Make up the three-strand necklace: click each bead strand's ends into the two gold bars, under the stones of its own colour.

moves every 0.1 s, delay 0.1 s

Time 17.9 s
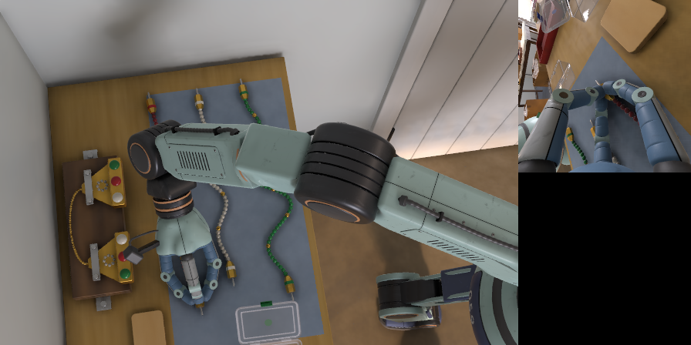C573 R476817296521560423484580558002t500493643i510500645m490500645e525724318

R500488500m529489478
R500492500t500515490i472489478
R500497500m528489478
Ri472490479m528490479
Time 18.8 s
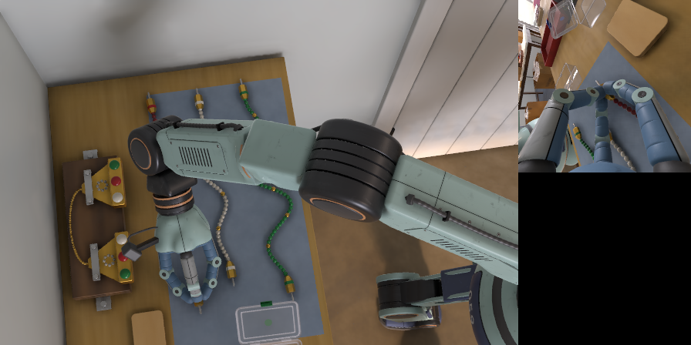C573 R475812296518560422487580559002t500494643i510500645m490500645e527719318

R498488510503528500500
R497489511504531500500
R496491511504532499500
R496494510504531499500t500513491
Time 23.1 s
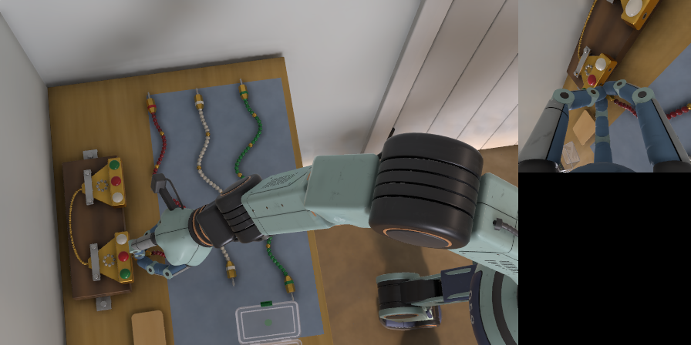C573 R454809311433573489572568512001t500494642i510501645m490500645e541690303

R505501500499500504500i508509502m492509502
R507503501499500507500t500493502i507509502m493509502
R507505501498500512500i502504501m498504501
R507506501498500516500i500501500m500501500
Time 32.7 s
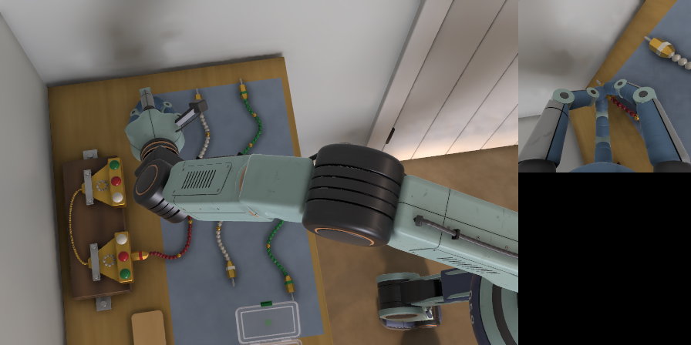C573 R453812377479558579515581444001t500494642i510501644m490501644e526715308

R503489492494489494500
R505486488492483492500
R505488485491478491500
R506490484491476491500
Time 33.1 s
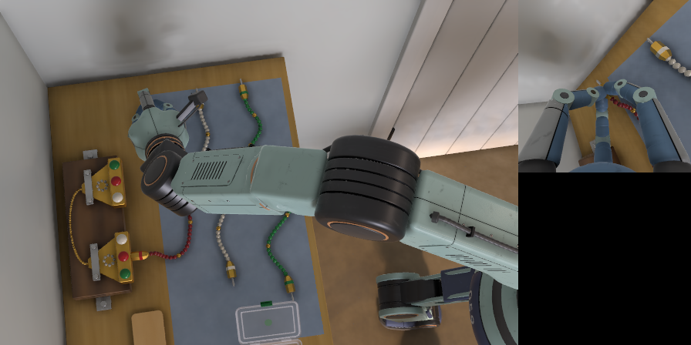C573 R453809373472566570530575442001t500494642i510501644m490501644e530707309

R506491482491474492500
R507493481492473494500
R506495481494472497500
R505496482495473499500
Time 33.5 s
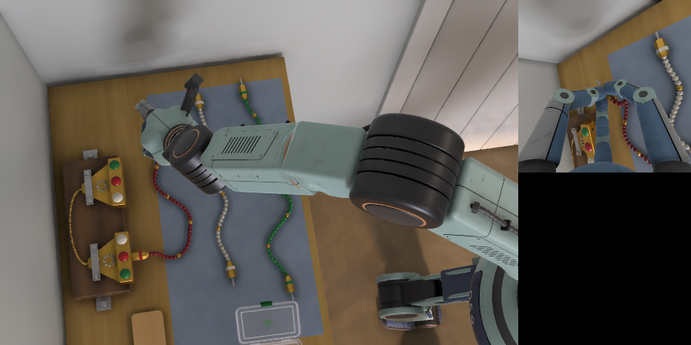C573 R456805363456578545563563454001t500494642i510501644m490501644e541693311

R506498480495473499500
R506501481496474501500
R505501482497475503500
R502503483498475505500
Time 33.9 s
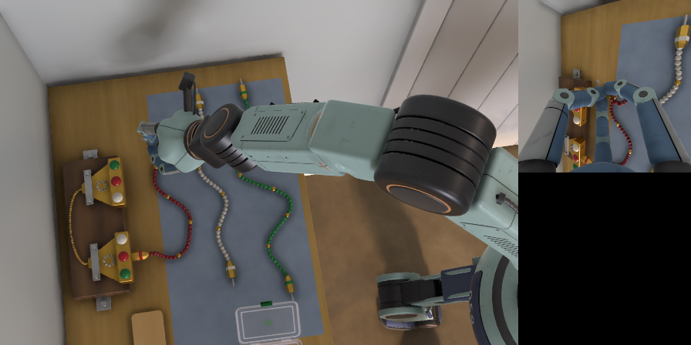C573 R458804354443580519577560478001t500494642i510501644m490501644e545689313

R501505482499473507500
R499507485499477508500
R498507489499482507500
R496508492499488505500
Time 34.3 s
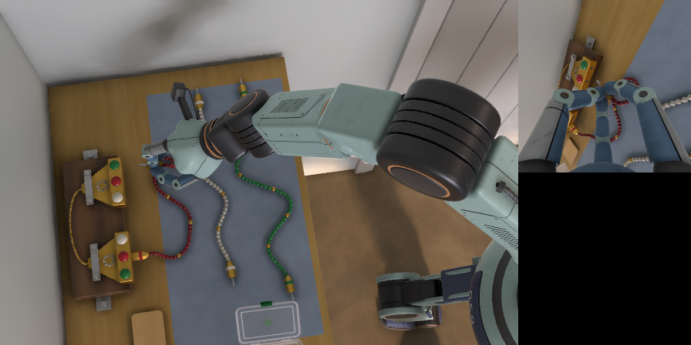C573 R458806346432574496573568505001t500495642i510501644m490501644e544692318

R494510494
R494508496500498501500
R497504498500499500500
hold
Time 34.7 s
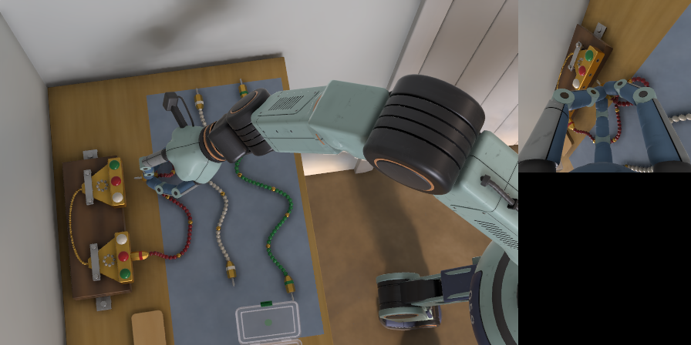C573 R456809344431571490571570511001t500495642i510501644m490501644e542695320

hold
R497499499
R493499498500499501500
R492500498
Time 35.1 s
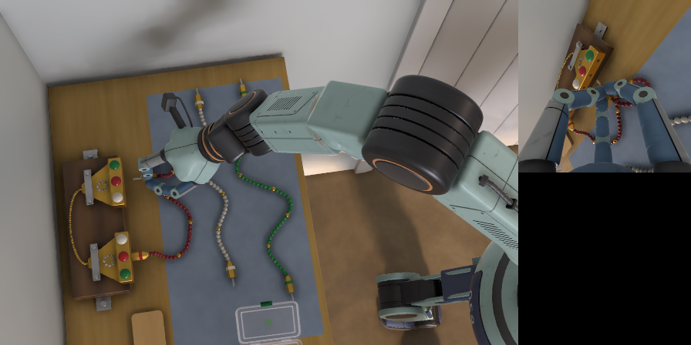C573 R455809343431571489570570511001t500495642i510501644m490501644e542695319

R493500499
R495500500
R496500499
R495500499
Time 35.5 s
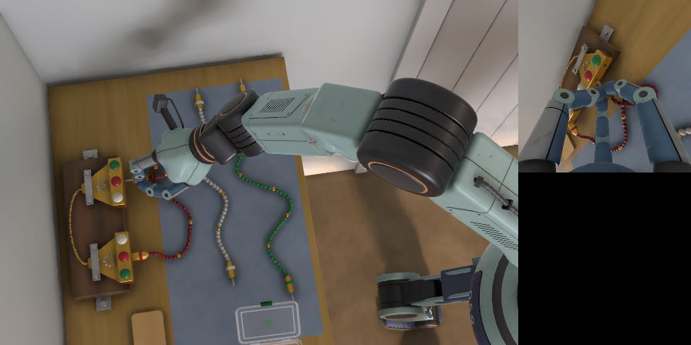C573 R452809343430571489570571511001t500495642i510501644m490501644e541696319

R494500499
R494500499i473489479m528489479
R494499499
R495499499
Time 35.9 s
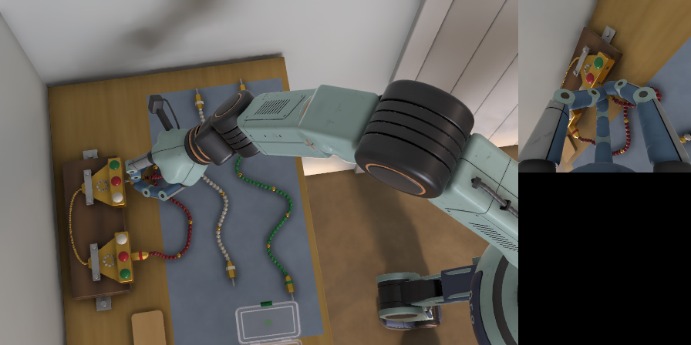C573 R450809343431571489570570511001t500496641i511501645m490502645e540697319

hold
hold
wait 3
Ri472489479
hold
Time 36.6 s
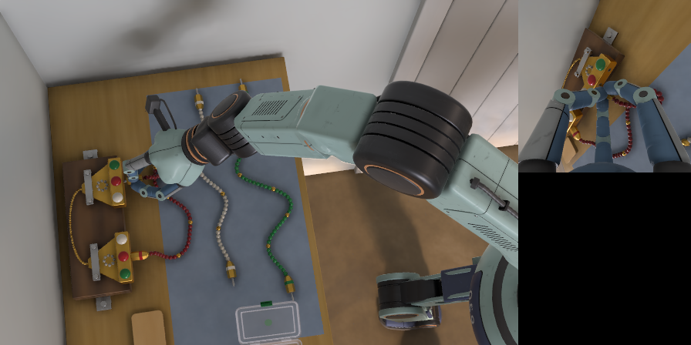C573 R449809343431571489570570511000t500496641i511501645m490502645e540697319

hold
hold
hold
hold
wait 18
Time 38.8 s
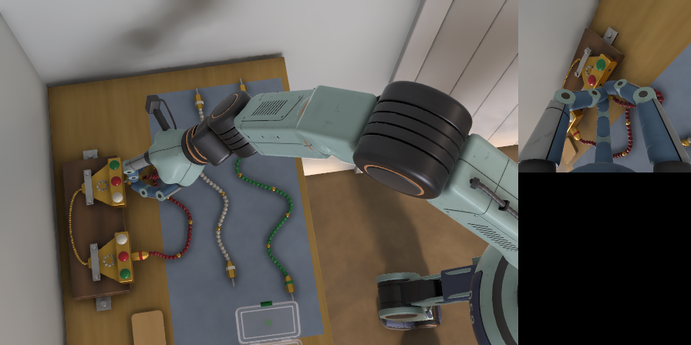C573 R449809343431571489570570511000t500497641i511501645m491502645e540697319

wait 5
R499500500t500510493i474489480m525488480
R500500500t500501499i485495490m515494490
R501500500t500489504i500504499m500503499
R502500500t500485506i506507502m493507502
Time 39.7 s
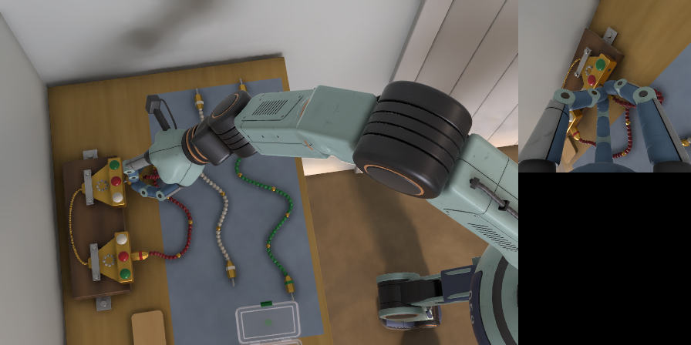C573 R450809343430571489570570511002t500494642i511501644m490502644e540697319

R504501500499499503500t500487505i507508502m492508502
R506502500498500507500i506509503m492508503
R508504500498500511500i502505501m497503501
R508506501498500514500i500502500
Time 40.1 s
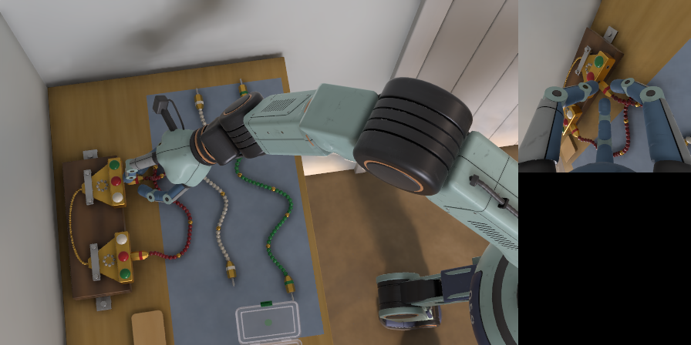C573 R451810342426566487565575510023t500482647i517510647m483510647e540698320

R506507502498501514500i499499500m501499500
R504506501499501511500t500505500i496497500m504497500
R502504500500500507500i496497500m504497500
R500501499t500505500i495497500m505497500
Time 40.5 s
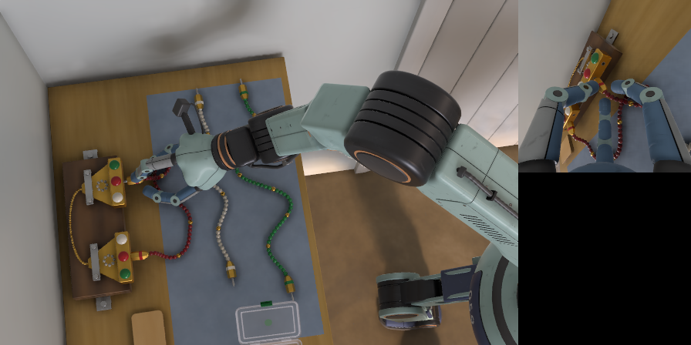C573 R453812343415551487550586508019t500484647i515509647m484509647e538702324

R499500499t500499500i495497500m505497500
R498500500t500499500i495497500m505497500
Ri495497500m505497500
Ri494497499m505497499
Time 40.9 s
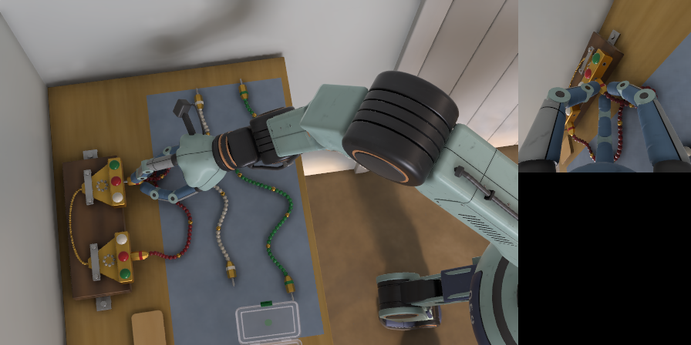C573 R453812343414550487549587508010t500484647i510506648m490506647e538703325

R498500499i498499499m506497499
R497500499t500508496i489494493m511494493
R494500499t500524487i471483477m529484477
R491499498t500535475i458477456m540477456
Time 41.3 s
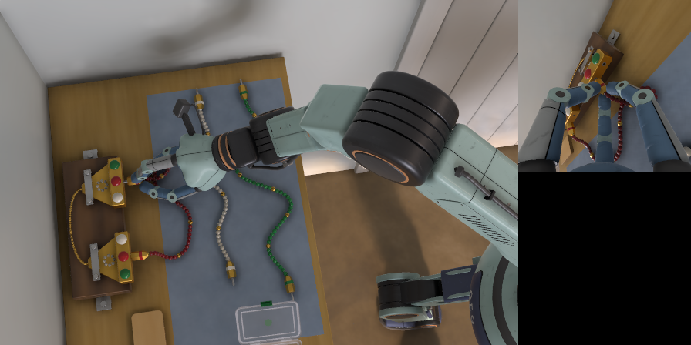C573 R453812343414550487549587508006t500487646i510505647m492505647e538703324

R489499498t500536471i456475449m543475449
R487499497t500534472
R485500497t500532475
R484500497t500530476
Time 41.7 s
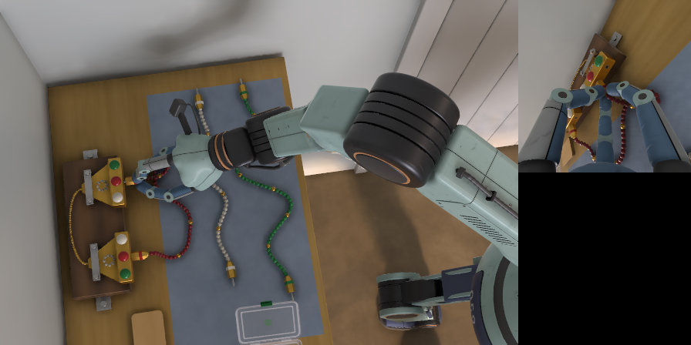C573 R451811342414550487549587508003t500493641i509506647m492506647e538703324

R486502497t500528478
hold
hold
R491503498
R495504499
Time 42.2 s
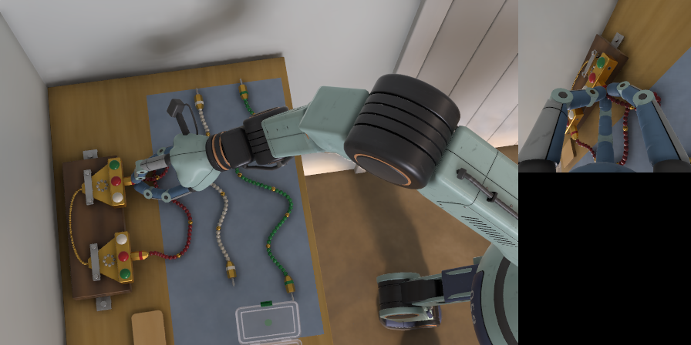C573 R451811342414550487549587508003t500494641i509507647m492506647e537703324

R500504500
R503504500
hold
hold
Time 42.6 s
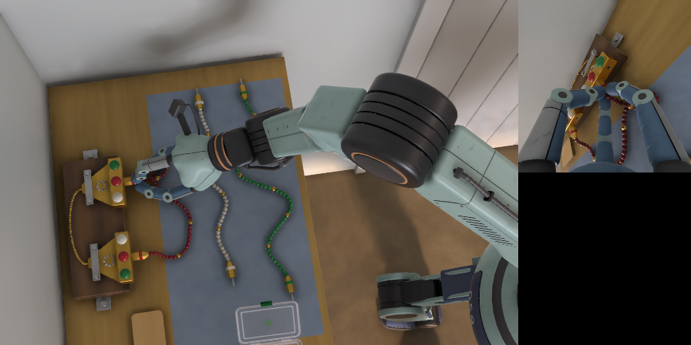C573 R452811342414549487548587508002t500493642i510505647m492505647e538703324

R501504499
hold
hold
hold
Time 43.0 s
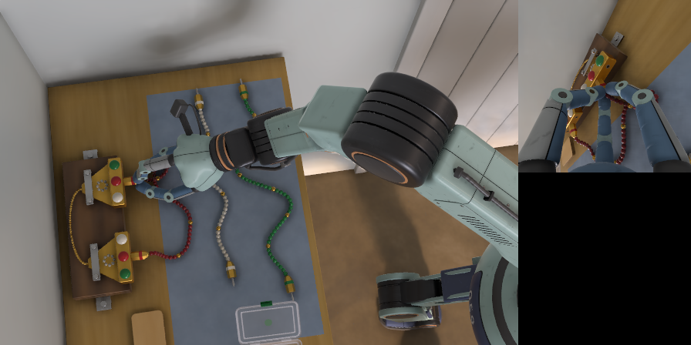C573 R452811342414549486548587508002t500493642i510504647m492504647e538703324

hold
hold
hold
R501503500
R502503500
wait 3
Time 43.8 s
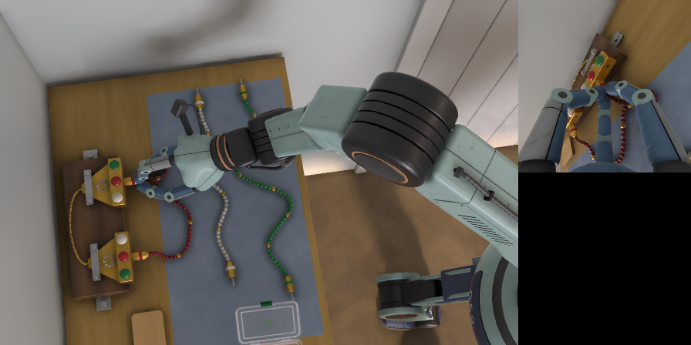C573 R452811342414549486548587508002t500493642i510504647m492504647e538703324

hold
hold
R501504500
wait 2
Rt500526481i458477455m540477455
Rt500523484i460479461m537479461
Rt500520487i463481467m534480467
Rt500517490i467483472m531482472
Rt500513493i471485478m527485478
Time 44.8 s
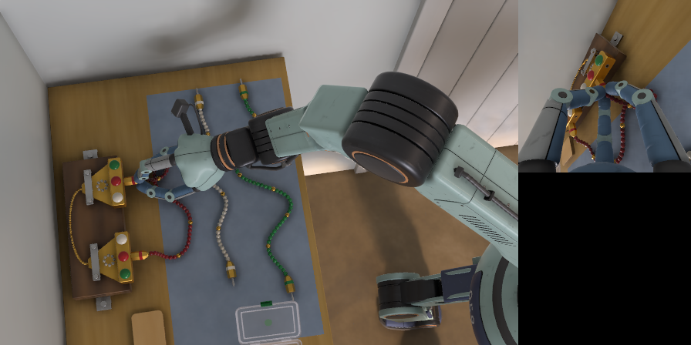C573 R452811342414549486548587508003t500492642i510504647m492504647e538703324

Rt500512494i473486480m525486480
R500503500t500505498i483492488m515492488
R499503500t500493502i498501496m500501496
Rt500487504i507506499m491506499
Rt500486504i508507499m489507500
Rt500488504i509507501m490507502
R501499500t500496501i504503501m496502501
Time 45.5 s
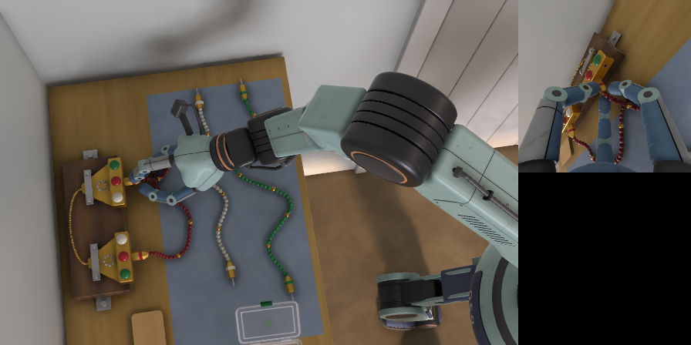C573 R452812342414550487549587508019t500481646i515508646m486508646e538704324

R505495500t500501500i501500500
R511489500500497499500i499499500
R518484498500489499500
R522481495500481498500
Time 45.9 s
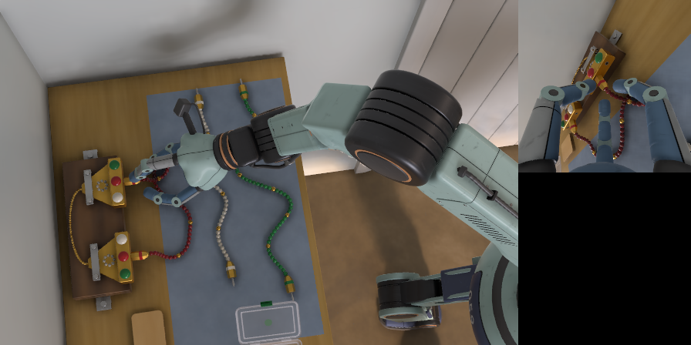C573 R455809342415550483549586510027t500479647i518511646m481511647e541699325

R521486493501474497500
R519491491501470497500
R518495489501469497500
R518496487502468497500
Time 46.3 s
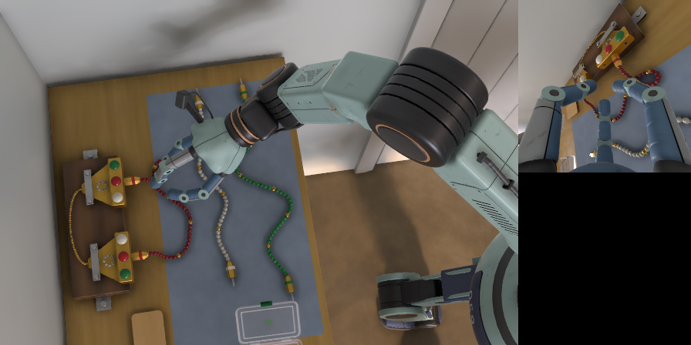C573 R465803338430554454545584530026t500479647i518511646m481511647e545699331

R519497485502469498500
R519499484502469498500
R518501483502469498500
R517502481503469498500
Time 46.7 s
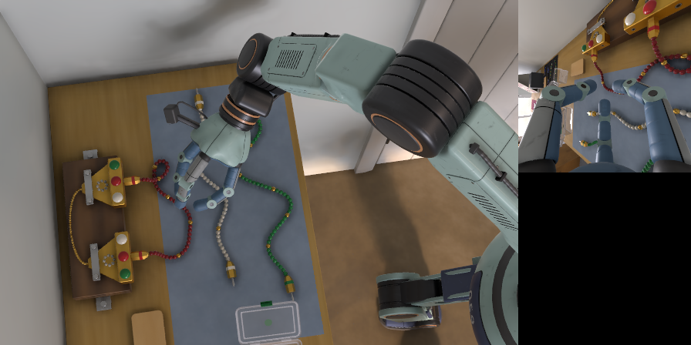C573 R474802331459558430529581551026t500479647i518511646m481511647e543703333

R517503480503469499500
R516505480503469499500
R513508482503471500500
R509509484502475500500
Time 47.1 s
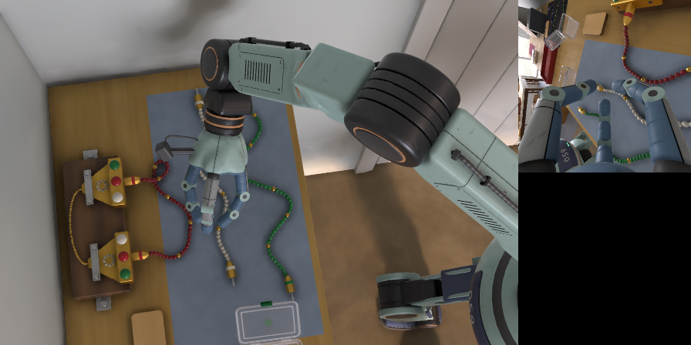C573 R483804322495562422503578562026t500479647i518510646m481511647e537709330

R506508489502482500500
R503506494501488500500
R501503497500494500500
hold
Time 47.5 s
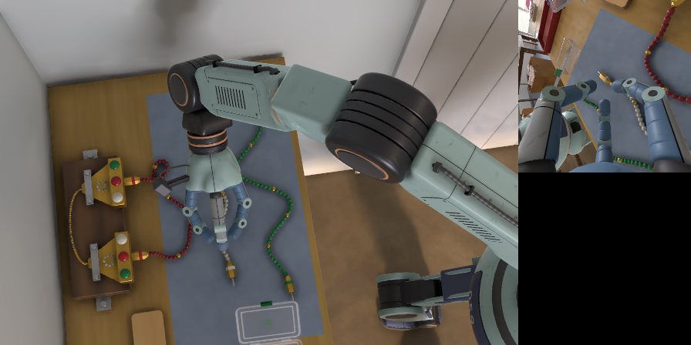C573 R485807318514564425488577563026t500479647i518510646m481511647e534713328

hold
R502504493500500500500
R504508486
R506512480
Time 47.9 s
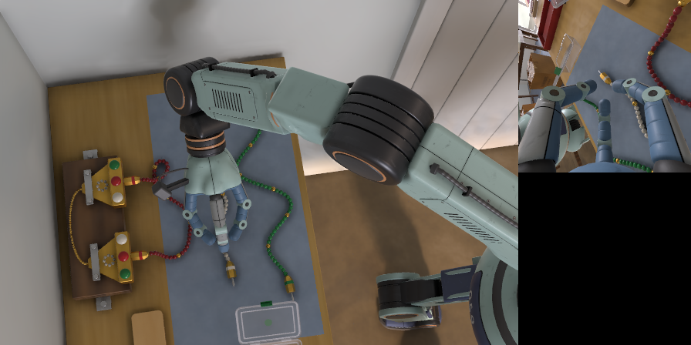C573 R486809316515564425487577563026t500479647i518510646m481511647e533713326

R507514478500499500500
R505513484
R503511490
R502508496
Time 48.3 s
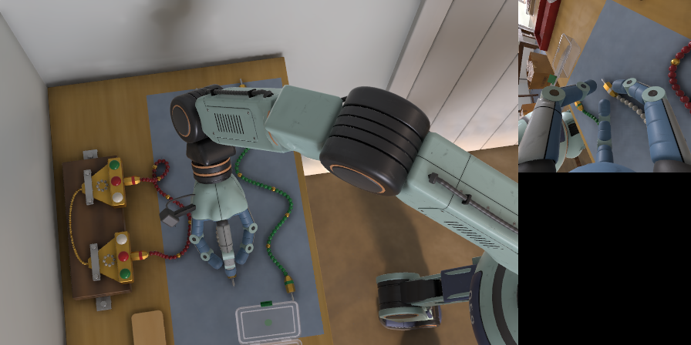C573 R488814309516564425487577563026t500479647i518510646m481511647e532712324

R501506498
hold
Rt500506500i496498501m505499501
R500503500t500504499i498500499m503500499
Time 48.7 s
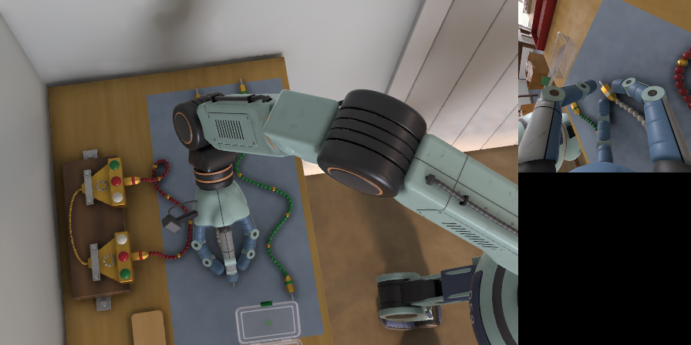C573 R489816308516564425487577563024t500479647i518509646m482509646e532713323

R500505500t500510496i488494494m513494494
R500505500t500518490i477488485m523489485
R500504500t500523487i472486480m528486480
R500503500t500516491i475489483m525489483
